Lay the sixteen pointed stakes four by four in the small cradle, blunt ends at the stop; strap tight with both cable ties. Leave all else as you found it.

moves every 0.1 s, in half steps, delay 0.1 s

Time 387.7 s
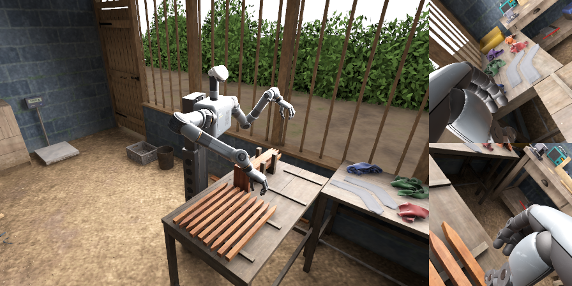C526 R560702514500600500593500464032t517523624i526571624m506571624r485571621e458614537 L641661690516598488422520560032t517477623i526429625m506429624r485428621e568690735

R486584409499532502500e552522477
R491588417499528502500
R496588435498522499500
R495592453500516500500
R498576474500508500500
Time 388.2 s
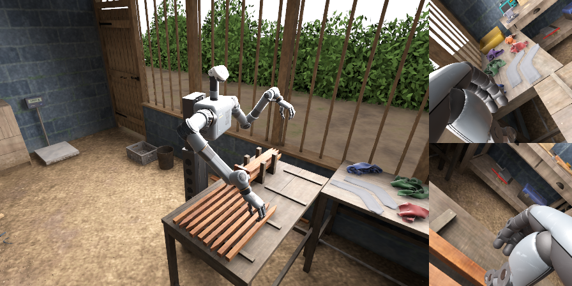C526 R557725491500600500578500438032t517523624i526571624m506571624r485571621e470622532 L641661690516598488422520560032t517477623i526429625m506429624r485428621e568690735

R499556490
R501528498
R502508501
hold
hold
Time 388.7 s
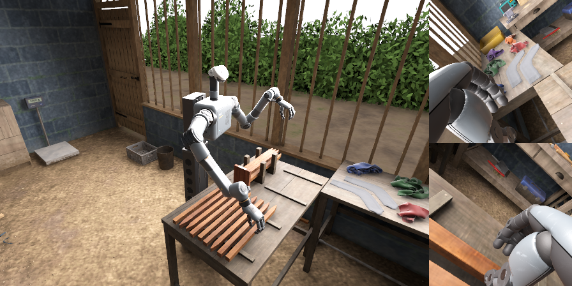C526 R556737487500600500576500435032t517523624i526571624m506571624r485571621e475631530 L641661690516598488422520560032t517477623i526429625m506429624r485428621e568690735

hold
hold
R498516503
R495530504
R497534501
R503528495
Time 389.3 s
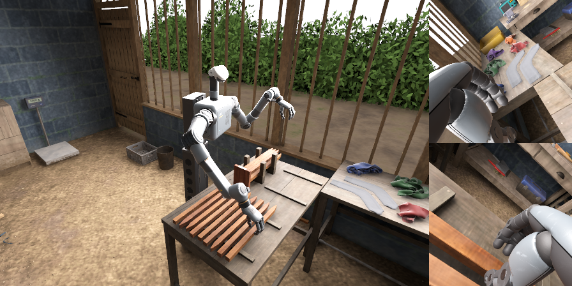C526 R556741488500600500576500435032t517523624i526571624m506571624r485571621e475634530 L641661690516598488422520560032t517477623i526429625m506429624r485428621e568690735

R504516498
hold
hold
R500500500
Rt500504499i500498500m500497500r500497500
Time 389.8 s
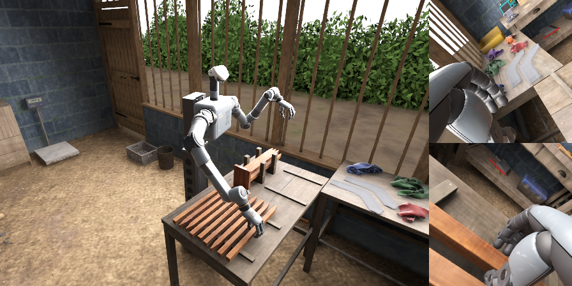C526 R556745488500600500576500435032t517522624i526571624m506571624r485571621e476637530 L641661690516598488422520560032t517477623i526429625m506429624r485428621e568690735

Rt500506499i499493500m500492500r501492500
Rt500503500i499490500m500490500r501490500
Rt500508498i500498499m500500499r500497500
R500498500t502520494i500495497m500500498
Rt504534487i499489495m500497497
